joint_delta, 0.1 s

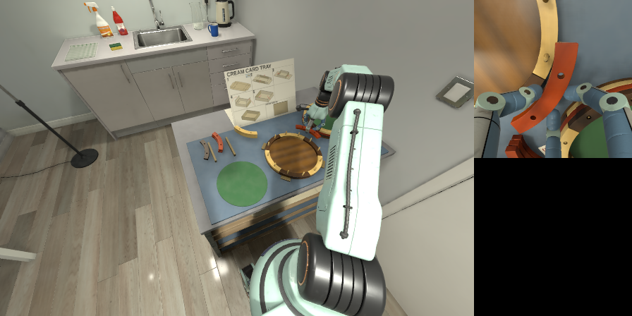R joints 39 54 60 4 62 19, 503 -411 83, 0 2 -100, 50 -86 -1, 29, tips 0 -23 147, 19 12 146, -19 12 146. Torso joints 311. Base. Head -22 53. Camera 38 182 696, 56 -23 -80, -37 -93 0

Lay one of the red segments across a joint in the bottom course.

R498492516499491502497t500503499i500499500m500499500 B500500500
